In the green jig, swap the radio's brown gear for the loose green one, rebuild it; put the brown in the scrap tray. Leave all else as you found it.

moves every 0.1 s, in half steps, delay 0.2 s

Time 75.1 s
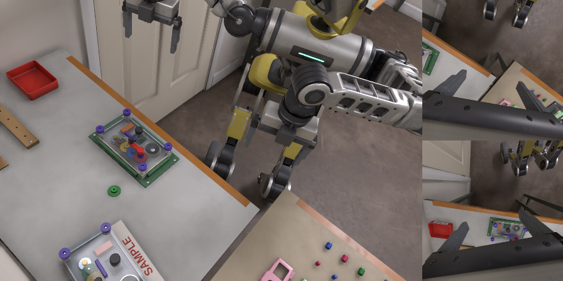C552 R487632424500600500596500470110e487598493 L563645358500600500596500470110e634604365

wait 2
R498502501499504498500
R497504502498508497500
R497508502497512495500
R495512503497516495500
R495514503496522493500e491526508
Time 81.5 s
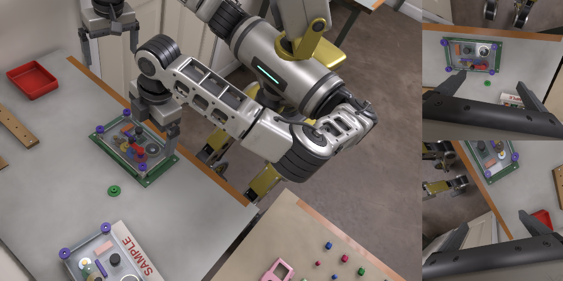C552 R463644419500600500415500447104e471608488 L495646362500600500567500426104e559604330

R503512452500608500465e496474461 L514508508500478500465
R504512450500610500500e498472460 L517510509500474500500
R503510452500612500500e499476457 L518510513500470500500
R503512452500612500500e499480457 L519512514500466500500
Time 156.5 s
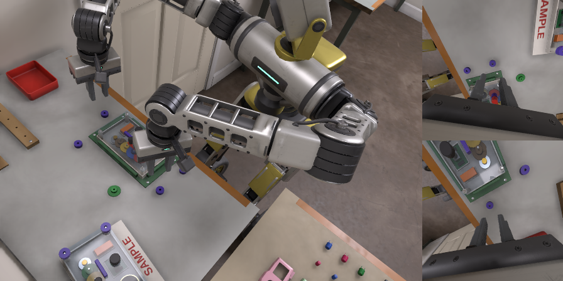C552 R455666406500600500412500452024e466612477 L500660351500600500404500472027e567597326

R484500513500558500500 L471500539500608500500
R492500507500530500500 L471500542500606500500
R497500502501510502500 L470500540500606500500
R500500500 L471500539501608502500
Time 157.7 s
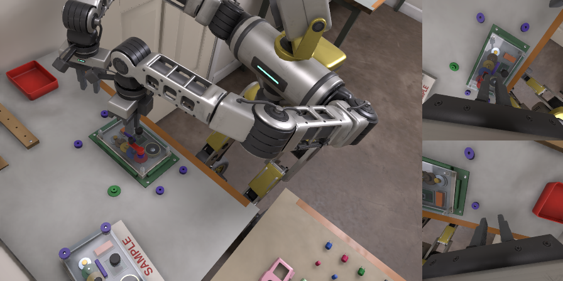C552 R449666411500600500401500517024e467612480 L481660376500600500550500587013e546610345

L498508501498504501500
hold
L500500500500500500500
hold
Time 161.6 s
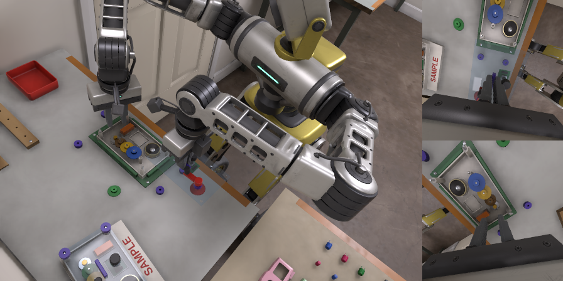C552 R472666383499600501414500449024e466608454 L516656350500600500564500577006e578607314

R532504459498472501500 L548500464
R520506475498482501500 L532500475
R509504491 L514500488
R503502498
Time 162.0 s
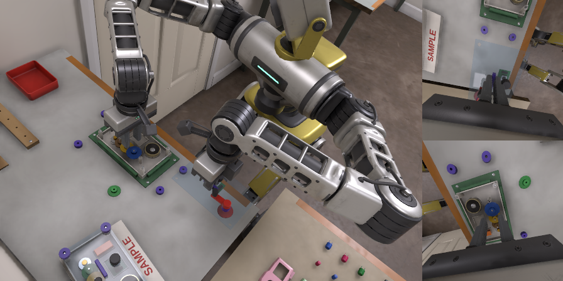C552 R483667370500600500433500426024e468608441 L530656339500600500564500577006e595608308

L500500500
hold
hold
hold
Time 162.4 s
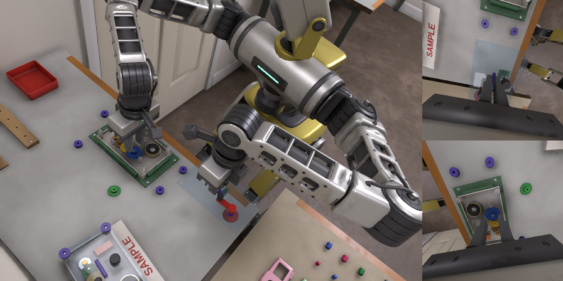C552 R484667369499600500436500423024e468609439 L532656338500600500564500577006e597609307

hold
R499516498
R499530498e499508498
R500534500e499508498
R500526500
R500514500
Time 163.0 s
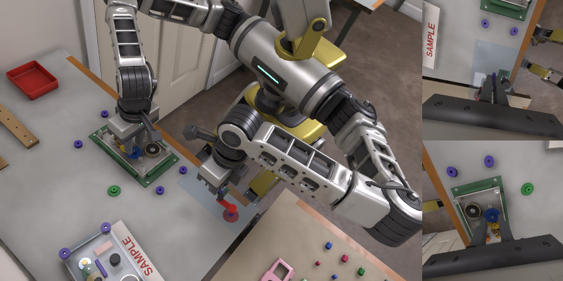C552 R484671369499600500436500423024e468610439 L532657338500600500564500577006e597609307

hold
hold
R500500500500500500476
hold
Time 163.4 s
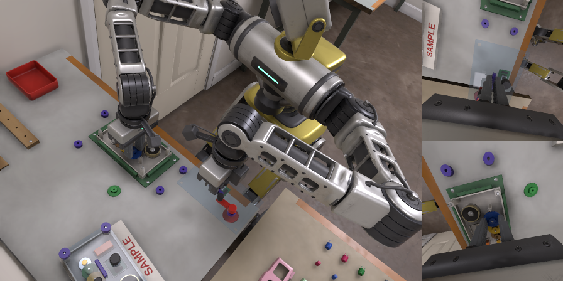C552 R484674369499600500436500423024e468611439 L532656338500600500564500577006e597609307

hold
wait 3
R500490500
R499476498
R487464489
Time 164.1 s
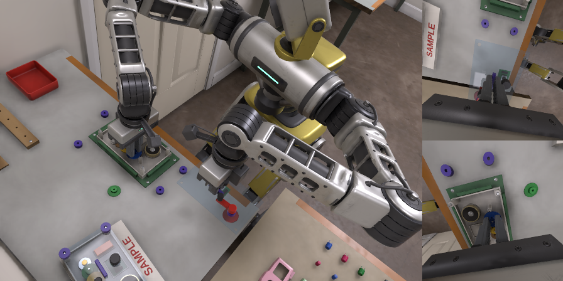C552 R484674369499600500436500423012e468611439 L532656338500600500564500577006e597609307

R473462476
R454476459
R441498448
R449534453
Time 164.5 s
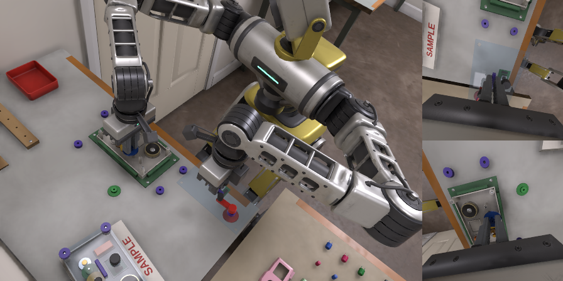C552 R481668366500600500436500423012e469609438 L532656338500600500564500577006e597609307

R464558468
R482560485
R495546496
R500530500
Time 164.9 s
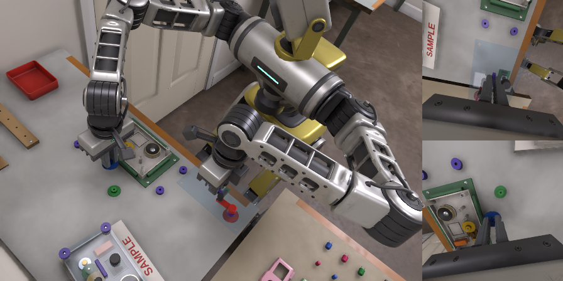C552 R470673357500600500436500423012e471614429 L532656338500600500564500577006e597609307

R498520501
hold
hold
hold
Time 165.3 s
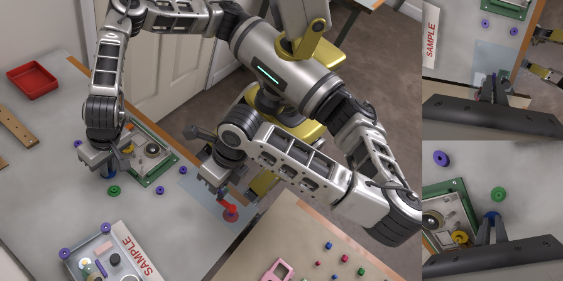C552 R470680357499600500436500423012e471617428 L532656338500600500564500577006e597609307

R500500500500500500512
hold
hold
hold
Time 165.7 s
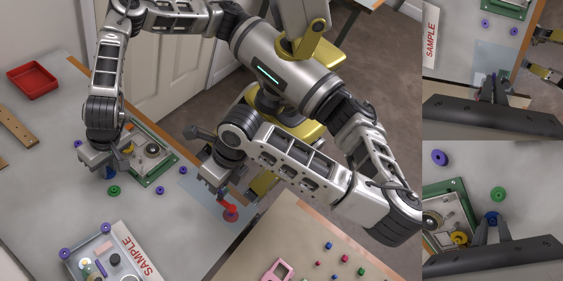C552 R470681357499600500436499423024e471618428 L532656338500600500564500577006e597609307

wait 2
R500482500
R502460503
R508436514
R517428530e497456531
